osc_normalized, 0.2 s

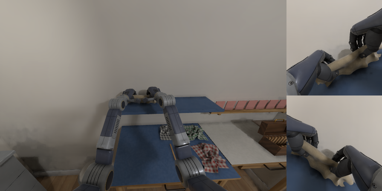R 762 -78 1158, 64 21 -74, 74 11 67, 11, tips 15 33 124, 21 58 125, 4 59 125, -13 55 123, -27 56 109. L 769 25 1144, 62 -29 -73, -74 7 -67, 10, tips 15 -34 124, 21 -60 125, 4 -59 125, -13 -55 122, -28 -57 110. Base. Head -3 26. Camera 127 -5 1476, 90 -5 -44, -5 -100 0

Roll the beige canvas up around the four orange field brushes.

[-0.074, -0.004, -0.036, 0.002, 0.040, 0.000, 1.00, 0.000, 0.000, 0.000, 0.000, 0.000, 0.000, 0.000, 0.000, 0.000, 0.000, 0.000, 0.000, 0.000, 0.000, 0.000, -0.078, 0.004, -0.032, 0.002, 0.038, 0.002, 0.81, 0.000, 0.000, 0.000, 0.000, 0.000, 0.000, 0.000, 0.000, 0.000, 0.000, 0.000, 0.000, 0.000, 0.000, 0.000, 0.000, 0.000, 0.000, 0.000, 0.000]
